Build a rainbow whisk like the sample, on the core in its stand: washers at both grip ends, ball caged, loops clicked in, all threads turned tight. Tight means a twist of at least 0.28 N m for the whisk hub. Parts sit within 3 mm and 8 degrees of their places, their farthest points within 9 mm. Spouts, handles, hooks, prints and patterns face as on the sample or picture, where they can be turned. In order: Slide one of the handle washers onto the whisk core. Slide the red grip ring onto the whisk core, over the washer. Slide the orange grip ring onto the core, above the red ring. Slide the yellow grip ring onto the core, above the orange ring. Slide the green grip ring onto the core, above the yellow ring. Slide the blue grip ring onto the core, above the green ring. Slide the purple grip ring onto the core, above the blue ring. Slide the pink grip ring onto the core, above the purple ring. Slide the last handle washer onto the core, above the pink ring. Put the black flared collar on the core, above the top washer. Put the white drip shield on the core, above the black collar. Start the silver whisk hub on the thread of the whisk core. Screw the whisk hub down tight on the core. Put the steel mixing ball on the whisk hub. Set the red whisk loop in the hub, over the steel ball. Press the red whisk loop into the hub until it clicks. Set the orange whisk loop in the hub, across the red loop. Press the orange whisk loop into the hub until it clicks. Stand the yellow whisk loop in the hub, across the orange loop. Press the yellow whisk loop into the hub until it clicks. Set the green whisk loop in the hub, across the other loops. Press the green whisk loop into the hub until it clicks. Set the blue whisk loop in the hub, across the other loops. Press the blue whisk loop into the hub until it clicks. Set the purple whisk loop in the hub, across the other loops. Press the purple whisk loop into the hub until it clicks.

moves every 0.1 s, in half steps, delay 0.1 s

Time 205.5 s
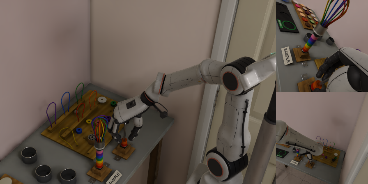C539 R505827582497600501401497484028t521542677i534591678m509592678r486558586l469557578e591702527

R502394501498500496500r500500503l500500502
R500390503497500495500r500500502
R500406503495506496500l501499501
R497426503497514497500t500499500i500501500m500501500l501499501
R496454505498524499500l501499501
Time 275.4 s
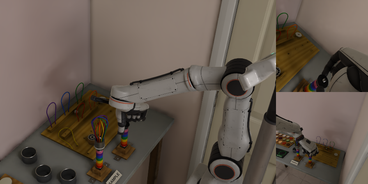C539 R505815582497600497534504594017t524540654i524593656m509564589r486561580l469559572e588702524

Ri500501500
Rt500498500i500502500
Rt500498500i500502500
Rt500498500
Rm500499504r500499502l500499502
R500496500i500501500m500499508r500500505l501496504
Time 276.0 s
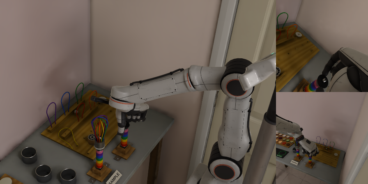C539 R505815582497600497534504594022t524537655i524596657m509564589r486561580l469559572e588702524

R500484500501500498500t500499500m500499508r500498505l501498507
R502466501m499500509r500495506l501499505
R502444504504498498500m499499508r500496506l501500503
R501432514504492498500t500497500i499503500m500499507r500498505l500500502
R502438538503482497500r500500503l500500502
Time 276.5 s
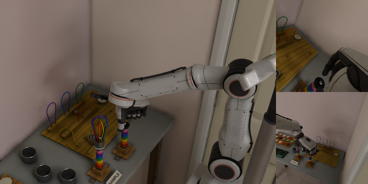C539 R505808582498600498534502594022t524536655i524597657m509563601r486556588l469556579e590702523

R502452559503472497500r500500503l500500502
R501470572501466498500r500500503l501500502
R500480577502464501500l501500502
R499490578502464501500r500501502l501500502
R495498577503464500500l500500502
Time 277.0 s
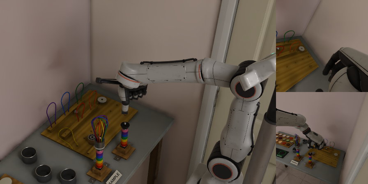C539 R504797598500600499508501600026t524533655i523600657m509562605r486556593l470556582e595702521

R491508579504464501500
R486516578503464503500
R483524578503464503500
R481532578503464503500
R476542577503464503500
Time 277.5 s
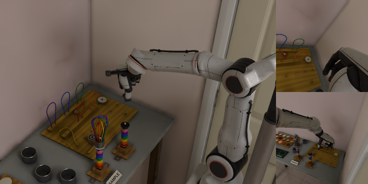C539 R501799619501600499474501597026t524533655i523600657m509562605r486557594l469556584e590702526

R473552577503464503500
R470560575503466505500
R469566573503466505500
R468570568503468503500
R467574564503472503500
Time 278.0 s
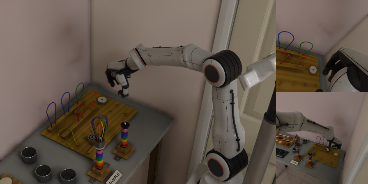C539 R493813639500600500443500583026t524533655i523600657m509562605r486557594l469556584e577706543

R464578561502472504500
R462580557502474504500
R466576550503478505500
R469568539503480505500
R474554530502484504500
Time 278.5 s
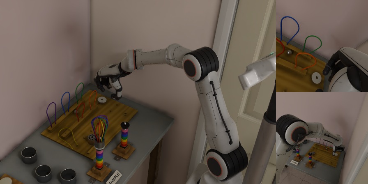C539 R483834655500600500424500565026t524533655i523600657m509562605r486557594l469556584e564719564

R479544524500488503500
R487526512
hold
R500498497503500503500
hold
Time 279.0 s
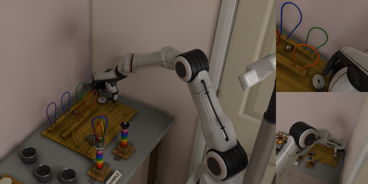C539 R479843661499600500419499558026t524533655i523600657m509562605r486557594l469556584e560727573

hold
hold
hold
R500500497
hold
R500498497
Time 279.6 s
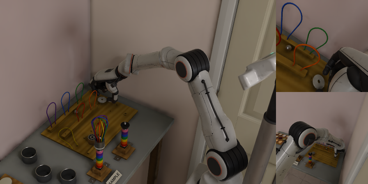C539 R478843661498600501419498558026t524533655i523600657m509562605r486557594l469556584e560726572

hold
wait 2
R496506499
R492512501
R492514501
R497508500
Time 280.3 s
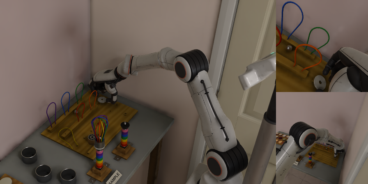C539 R477845661498600501419498558026t524533655i523600657m509562605r486557594l469556584e559727573

R501504498
Rt500504500i500497500
R503500497t501507500i501495500
Ri501495500
R501500498t500504500i501495500
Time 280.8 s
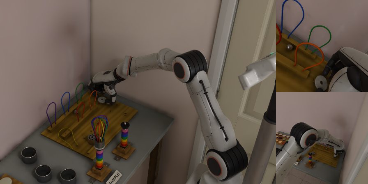C539 R477847661498600501419498558022t524536655i524597657m509562605r486557594l469556584e559728574

Rt499499499i500498499r500500499
Rt499501499i500497498m500500497r500500497l501500498
Rm500499495r500500496l501501496
Rt501504499i501496499r500500496
R501496498m500500495r500500496l501501496
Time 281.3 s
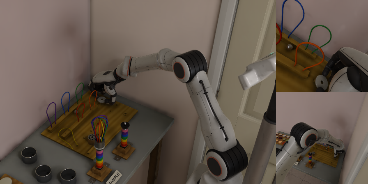C539 R477847661498600501419498558020t523537654i524595656m509562602r486557591l470556582e559728574

R501490498m500500495r500500496l500501497
R501482498r500500496l500501497
R503470497t500504499i500497499m500501496r500501496l500501497
R505444488500496500500
R510420477500492500500t500504499i500496499m500501496r499501497l500501497
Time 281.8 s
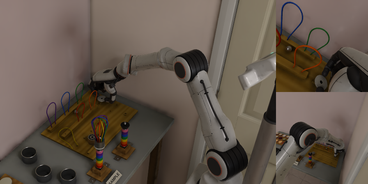C539 R477843661498600501419498558018t524539654i525594656m509562595r486557585l470558577e559727573

R518410460498486499500m500501496r499501497l500501497
R523410446498480499500
R526416433498476499500i501495498m500501498r500502498l500500498
R528424427498474499500
R530432418497472500500
